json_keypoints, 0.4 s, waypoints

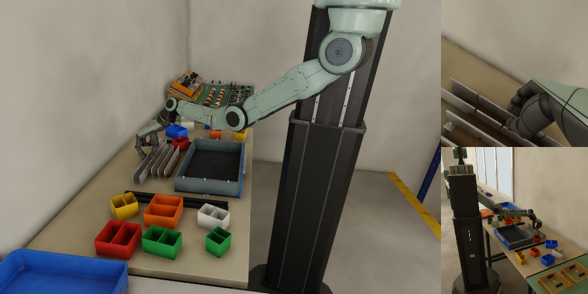R -38 -728 48, 16 4 -99, 24 -97 0, 13, tips 19 40 148, 31 72 150, 8 72 150, -13 48 80. Base. Camera 933 -50 653, -85 -29 -43, -34 94 4
{"arm": {"points": [-57.1, -732.7, 166.0, -42.4, -711.8, 47.6, -34.6, -743.6, 47.5], "thumb": [19.3, 40.2, 148.2], "index": [30.8, 71.9, 150.0], "middle": [7.9, 72.3, 149.8], "ring": [-13.5, 48.4, 79.9]}, "base": [0.0, 0.0, 0.000]}

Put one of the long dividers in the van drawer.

{"arm": {"points": [-57.1, -732.0, 162.8, -42.6, -711.2, 44.4, -34.7, -743.3, 44.3], "thumb": [19.3, 39.9, 148.3], "index": [30.8, 72.0, 150.0], "middle": [7.8, 72.4, 149.8], "ring": [-13.5, 48.4, 80.2]}}
